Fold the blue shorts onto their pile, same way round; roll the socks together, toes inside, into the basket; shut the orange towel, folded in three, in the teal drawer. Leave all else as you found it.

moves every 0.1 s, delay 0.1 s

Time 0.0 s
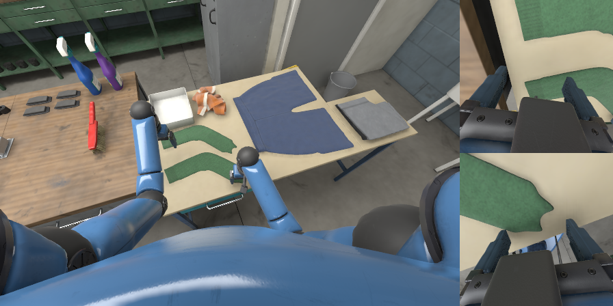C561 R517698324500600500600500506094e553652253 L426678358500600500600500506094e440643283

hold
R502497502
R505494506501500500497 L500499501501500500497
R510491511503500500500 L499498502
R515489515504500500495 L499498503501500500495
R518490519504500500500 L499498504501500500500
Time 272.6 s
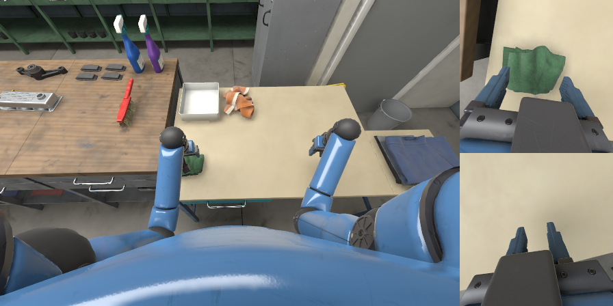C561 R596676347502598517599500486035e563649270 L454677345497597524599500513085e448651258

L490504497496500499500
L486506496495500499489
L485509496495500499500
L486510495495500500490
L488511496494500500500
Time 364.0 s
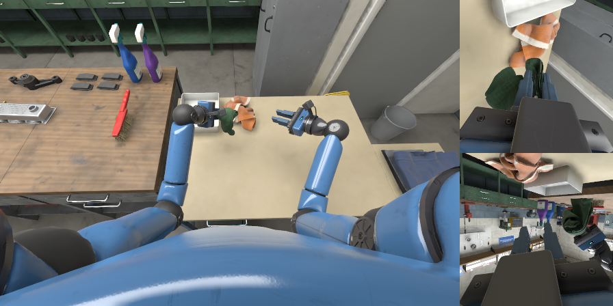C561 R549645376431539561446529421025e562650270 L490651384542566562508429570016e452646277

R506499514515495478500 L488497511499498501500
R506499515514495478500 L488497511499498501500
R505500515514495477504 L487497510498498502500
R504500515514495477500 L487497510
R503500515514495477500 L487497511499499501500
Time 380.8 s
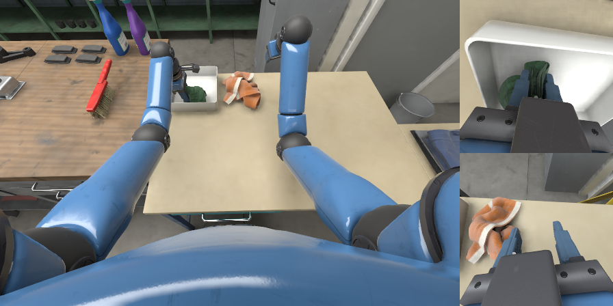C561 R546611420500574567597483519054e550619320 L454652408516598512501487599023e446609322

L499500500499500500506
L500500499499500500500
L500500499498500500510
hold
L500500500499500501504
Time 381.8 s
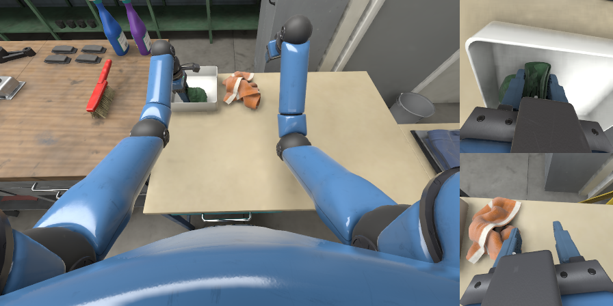C561 R546611420500574567597483519054e550619320 L454652407515598508501492600038e446606323

L500500499499500500504
L500501499499500500500
L500500499499500500500
hold
hold
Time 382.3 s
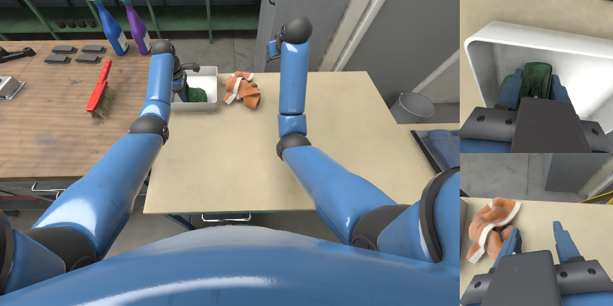C561 R546611420500574567597483519054e550619320 L454653407515599505501495600045e446604324

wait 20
L498499500
L495498500500500500511
L492497500
L490495500500499500513
L490492500
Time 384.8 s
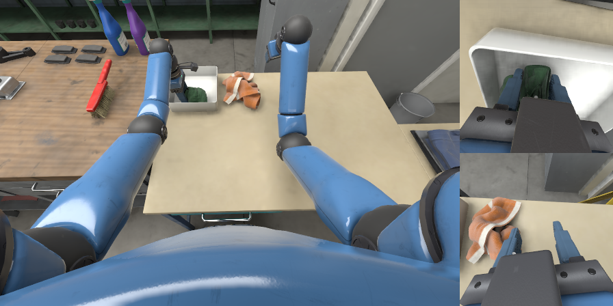C561 R546611420500574567597483519054e550619320 L451652407515599505501495600049e445604325

L492490500501501501503
L493487499502501501500
L494486498502500501500
L495485499502501502500
L496485499503501502500
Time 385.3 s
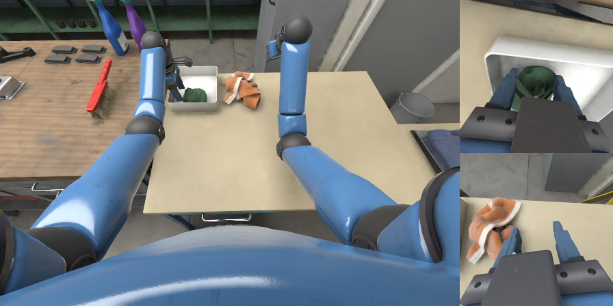C561 R546611420500574567597483519054e550619320 L447645407514599508501492600060e443604324

L498484499503501502500
L499485499502502502500
L501485499503503503500
L501485499503503503500
L501486499503503503500
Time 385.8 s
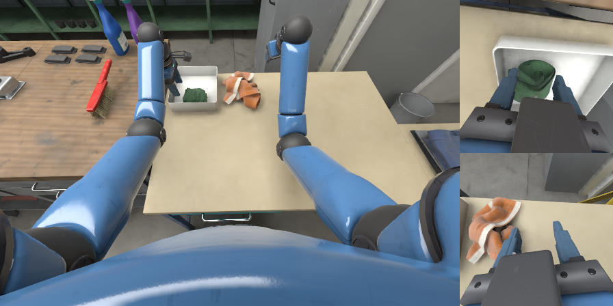C561 R546611420500574567597483519054e550619320 L446637406510599513506486599060e443606323

L502485499503503503500
L504486499503502503500
L504486499502502503500
L504487498502502503500
L504488499502502502500
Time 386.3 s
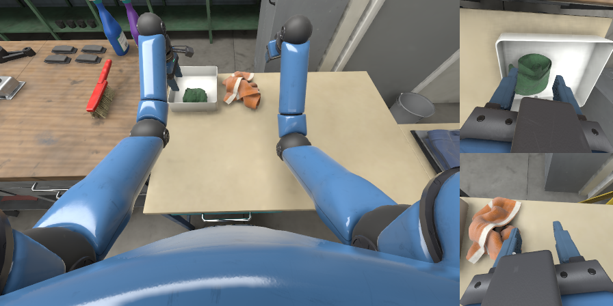C561 R546611420500574567597483519054e550619320 L448629406505598518511482598060e445606323

L504491499502502501500
L503493499501501501500
hold
hold
hold
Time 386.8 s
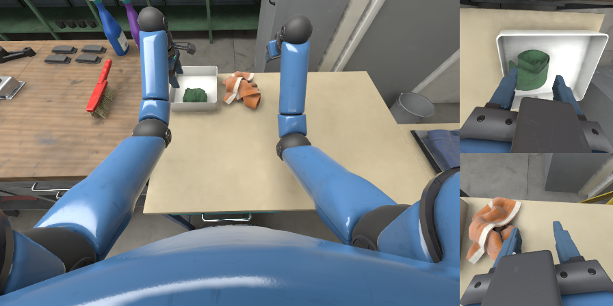C561 R546611420500574567597483519054e550619320 L449626406503598520514480597060e447606323

R500500500499502502500 L501499500
R500501500499504504500 L502499500501500500500
R500501501499505506500 L504500499
R499502501499507508500 L505500498501500500500
R499502501499509509500 L505499498501500500500
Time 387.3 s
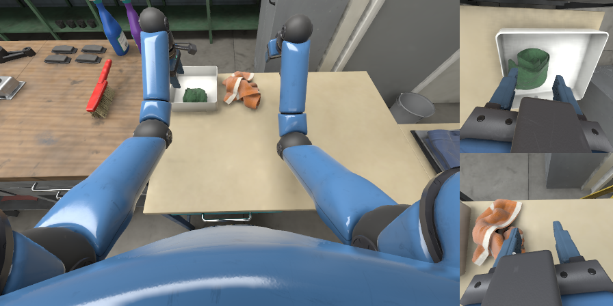C561 R546611421499575566599490513054e550619320 L451626405503598521514479597060e448606323

R499503501498510511500 L506499499501500500500
R499503502498510512500 L507499499502500500500
R499503502498510511497 L507499498
R499502501498510511497 L506499498501501500500
R499502501498511511497 L506499498501501499497
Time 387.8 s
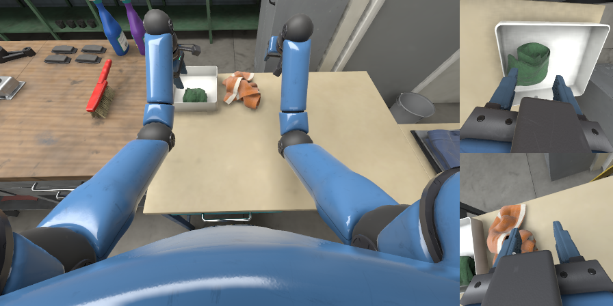C561 R546613422496577564599511493054e551618321 L454625405503597523514476596060e449608322

R499502502498511511500 L506499499502500499500
R498502502498510512500 L506499499
R499502502498510512500 L506499498501500500500
R499503502498511511500 L507499498501500500500
R499503501498510511500 L507499498502500500500
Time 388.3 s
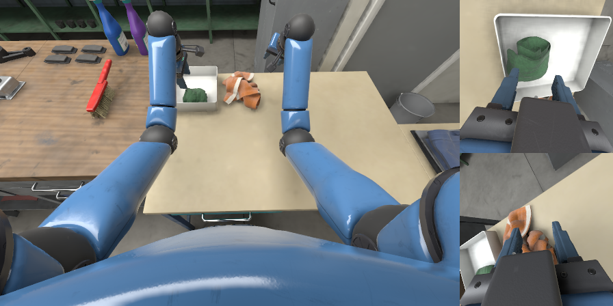C561 R545614423492578562591532473051e552617322 L457625404504597526514474595057e451610321

R498502501498510511500 L506499499
R499502502498511511500 L506499499501500500500
R498503502498510512500 L507499498501500500500
R499503502498510512500 L506500498501500500500
R499502502498510511500 L506500498502500500500
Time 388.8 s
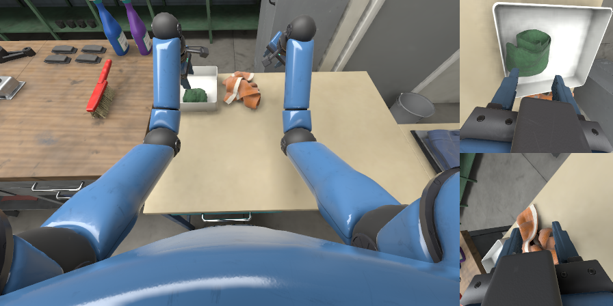C561 R544616424487578561574549454051e553616322 L461625403504596528514471595057e453612320

R498502501498510511500 L507499498
R499503501498511511500 L507498499501500499497
R499503502498511511500 L506498499501500499497
R499502502499510511500 L506499498502500500500
R499502502499510511500 L506500498
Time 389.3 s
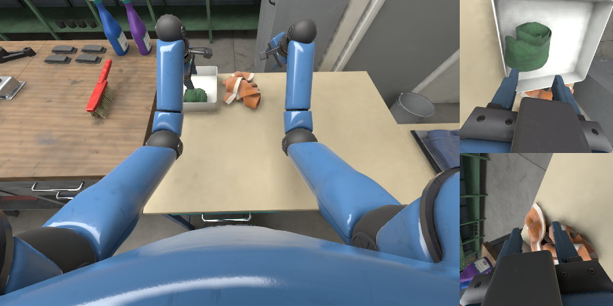C561 R543618425482577561552560439051e554617322 L465624403505595531514469594057e454613318

R499502502498510512500 L506499499501500500500
R498502502498510512500 L507499499501500500500
R499502502498511511500 L507499498501500500500
R499502502498511511500 L506499498502500499500
R499502502498510511500 L506499498
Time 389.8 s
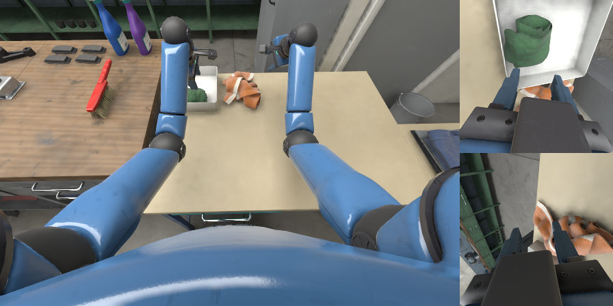C561 R543619426478575563524566429051e555618321 L468624402505594533514466593054e456614317

R498502502498510511500 L506499498501500500500
R499502502498510511497 L506499499501500500500
R499502502498510511500 L507499499502500500500
R499502502498511512497 L507499498502501500497
R499502502498511511500 L506499498
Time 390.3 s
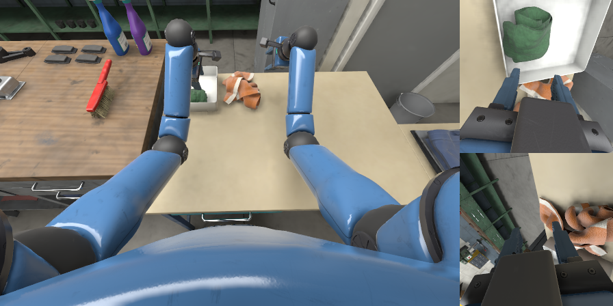C561 R542621428475572565495566425048e555618321 L472624401505593536514463592054e458616316

R499502502498510511500 L506499498501500500500
R499502502499510511500 L506499499
R499502502498510511500 L506500499501500500500
R499502503498511512500 L507499498502500499500
R500502503498511511500 L507499498
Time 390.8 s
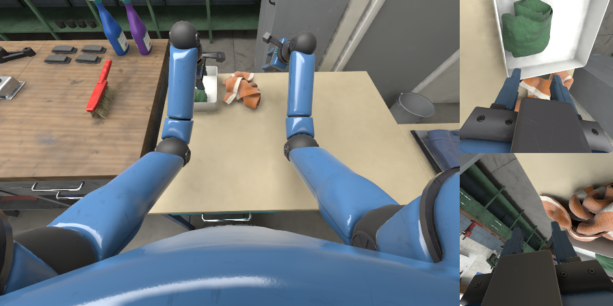C561 R542622429473569567466558426048e556620319 L475624400506592538514461591051e460617315

R500502502499509510500 L506499499501500500500
R499501501499508509500 L504499499501500500500
R499501501499506506500 L503499499501500500500
R499500501499504504500 L503499499
hold
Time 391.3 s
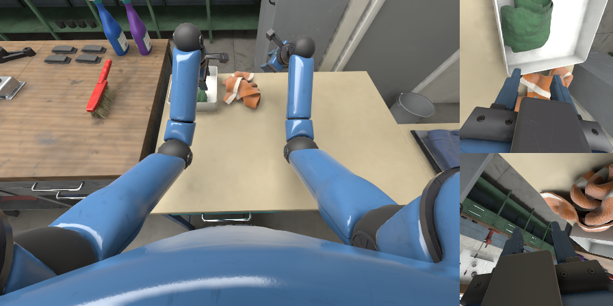C561 R541623430472566570446549432048e556621318 L478623400506591540514459590051e461618314

hold
hold
R500501500501498499500 L502500499501500500500
R500502500502497498500 L505501498
R500504500503495497500 L508501496502500500500
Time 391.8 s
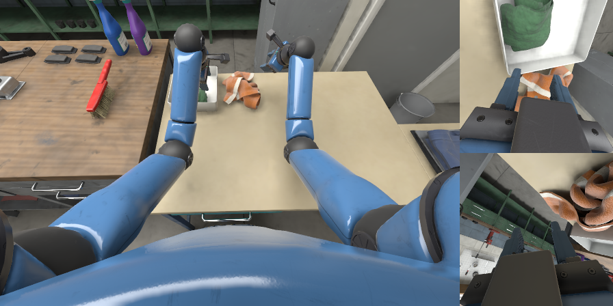C561 R541624430472566570446550432048e556621318 L479623399506591541514459590051e462618313

R499505500504493495497 L510502495502500500497
R499507500504492494500 L512503495502499499500
R499508501504491493500 L513504495503499499500
R499509502505490493500 L514505494503500500500
R498509501505490493500 L513506495503500500500
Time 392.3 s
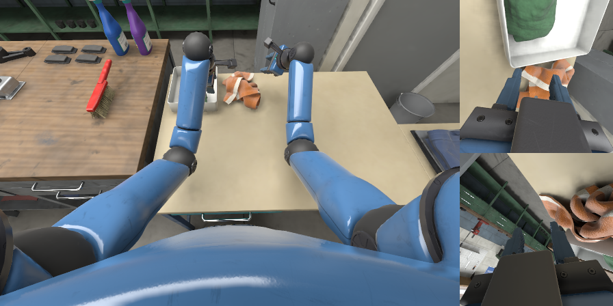C561 R541627431468564570462560429045e557623317 L485625397506589545513455588048e464621310

R498509501505490493500 L512506495503499499500
R498508501505490493497 L512507495503499499500
R498509501505490493500 L511507496
R498509502505490493500 L510508497502500500497
R498510502505491493500 L510508498503500500500
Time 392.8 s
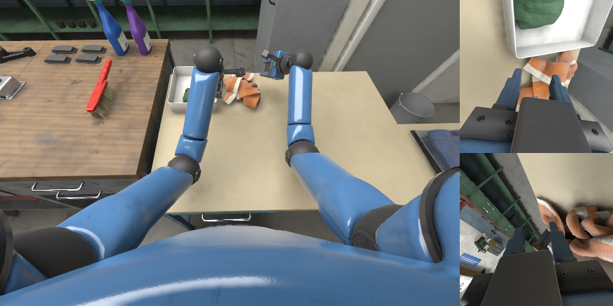C561 R540633432463562570485570430042e557624316 L492629394507587549511450586048e467625305

R497509502506491493500 L509509497503499500500
R497510502506491493500 L508510497503499499500
R497510502506490493497 L508511498503500499500
R496510502506490493500 L508512498503500500500
R496510503506491493500 L508513498503500500497
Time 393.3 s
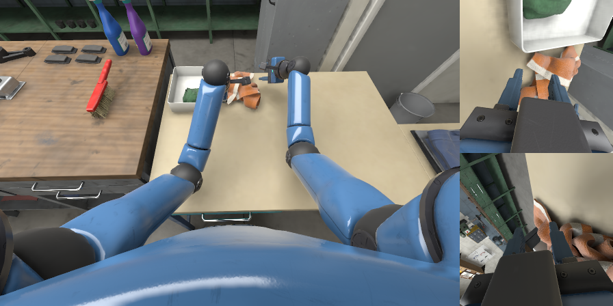C561 R538638433459559569508578438042e558624315 L497635393507584554510445583045e468630300

R495511503505491493500 L507514498503499500500
R495511503506491494497 L506515499503499499500
R495510502505492494500 L505514499503500499500
R496508502504493495500 L504512499502500500500
R497505502504494496500 L503509500502500500500
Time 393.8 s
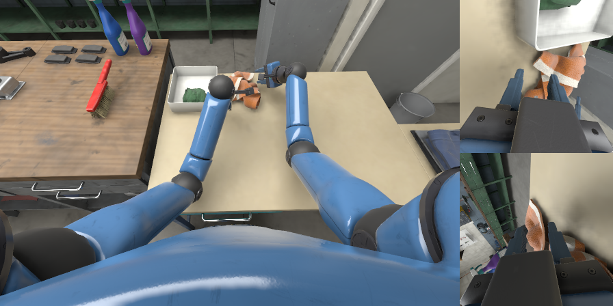C561 R535644435455558568527582449038e558624316 L500643393507581559509441580042e468634294

R498504501503496497500 L502507500
R499502501
L501500500
hold
R500500499
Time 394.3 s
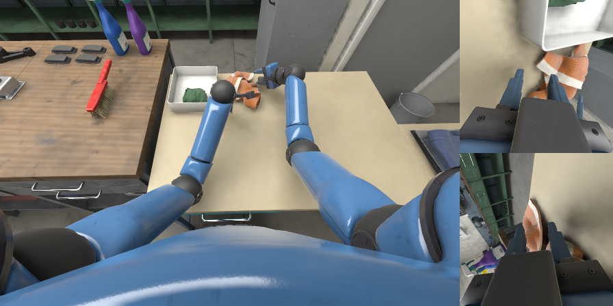C561 R535646436453557568533582453038e558623317 L501645393507580560509440579042e468635293

hold
hold
R499501500 L499500501
R498502501 L499501502499500500500
R497504502 L500502503498499500500
R496506502 L500502505497499500500
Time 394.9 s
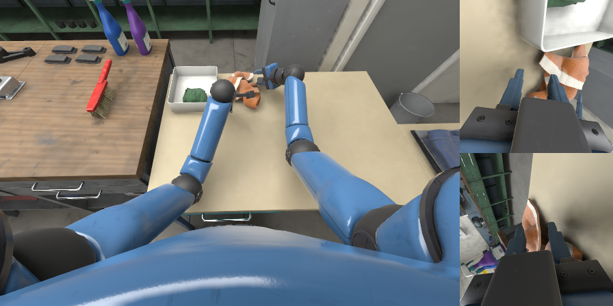C561 R534647436453557568532582453038e558623317 L501646393507580559509441580042e468635293

R495507502 L500503506496500501500
R495505503 L500504506495500501500
R494504504 L500504505496500501500
R493502505 L499503505496500500500
R492501505 L499503505496500500500
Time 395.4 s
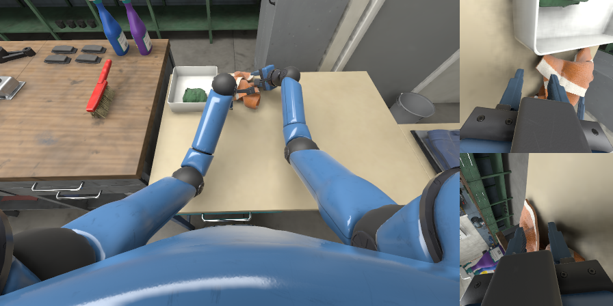C561 R531650438453557568532582453038e556622318 L501648396505585553509447584042e469631298

R492500505 L500503505497500500500
R492500505 L500503505497500500500
R492500505 L500503505497500501500
R492499506 L500503505496500501500
R494500507 L500502504496500500500
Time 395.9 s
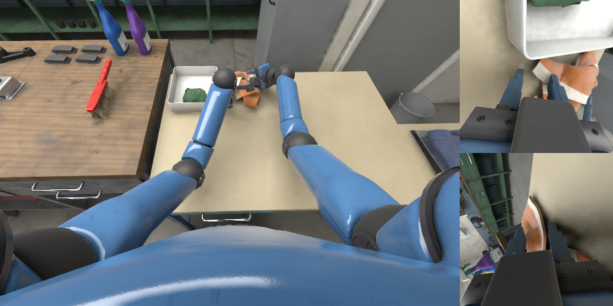C561 R527650441453557568532582453038e554619321 L501650400505588547510453588042e470627302

R496500507 L500503504497500500500
R497499507 L501503503497500500500
R497499508 L501503503497500500500
R497499509 L500502503497500500500
R498500508 L500502502497500500500
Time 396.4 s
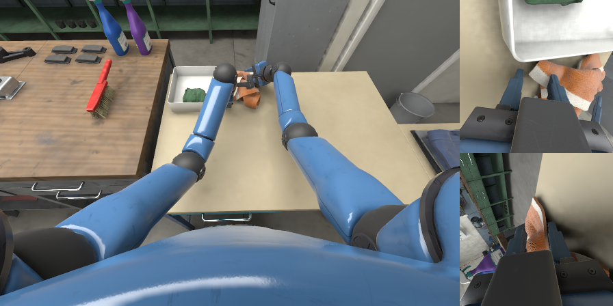C561 R525650445453557568532582453038e553613325 L501652402505591541510459591042e471623306

R499500507 L500502502497500501500
R500499505 L500501502
R500499504 L500501501499500500500
hold
hold
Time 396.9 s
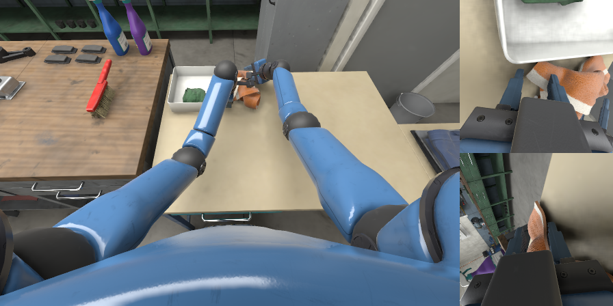C561 R524650448453557568533582453038e553606329 L501653403504593537510462592042e471620309

hold
R500500499500500500492
R500501499500500500485
R501502499
R501502499500500500477e501504500
R501502499
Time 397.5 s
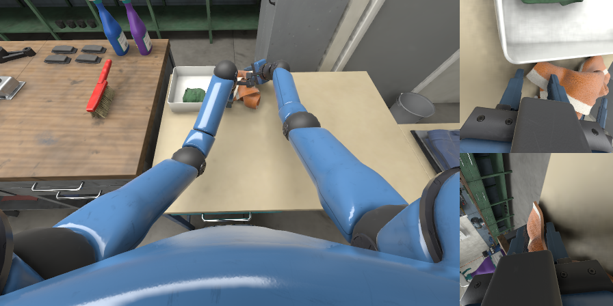C561 R524651448453557568533582453026e553606329 L501653403504593537510462592042e471620309

R500502499500500500493
R500501499
R500502499
R501502499
hold
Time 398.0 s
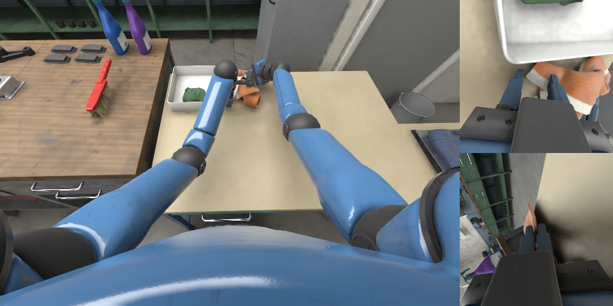C561 R525652448453557568533582453008e553607329 L501652403504593537510462592042e471620309

hold
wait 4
L501500500
L501501500
L501502501500501500500
L500502501500501500496
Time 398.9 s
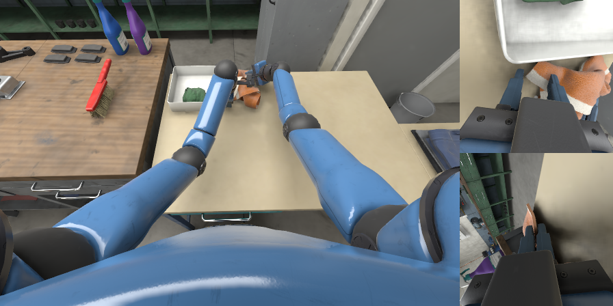C561 R525652448453557568533582453008e553607329 L501653403504593537510462592042e471620309

L500501501502500500500
L500500501503500500491
R500500499 L500500501503500500500
L500500501504500499493
L500500501504500499500
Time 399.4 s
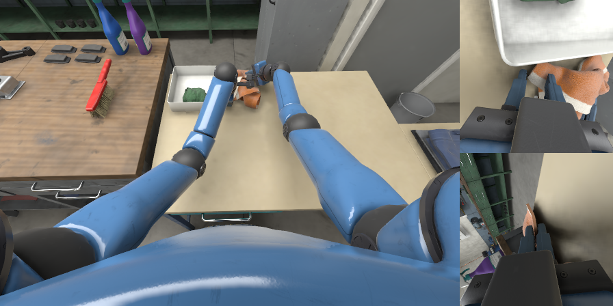C561 R525652448453557568533582453008e553607329 L501653404504591541510459590026e471621308

L499500501503500500496
L500500501503500500500
L500500500504500500490
L500500500504500499490
L500500500504500499497
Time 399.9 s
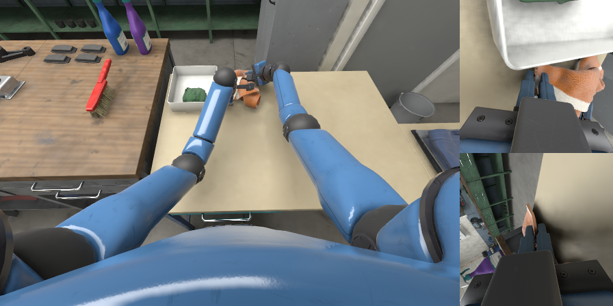C561 R525652448453557568533582453008e553607329 L501653404505588547510453588012e470624305

L500500500503500500500
L500500500503500500495
L500500500504500500500
L500500499504500500500
hold
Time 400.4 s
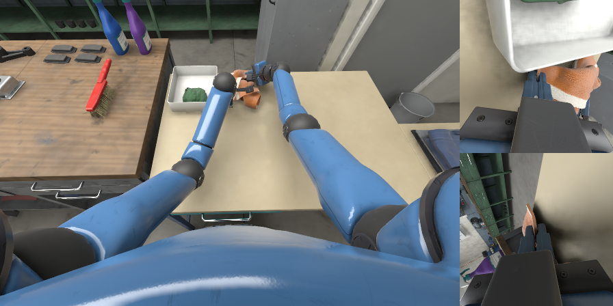C561 R525652448453557568533582453008e553607329 L501654404506584553510446584004e469627302

hold
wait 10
R500499500
R500498500 L500498500
R501496499 L500496500
R501494498 L500493499
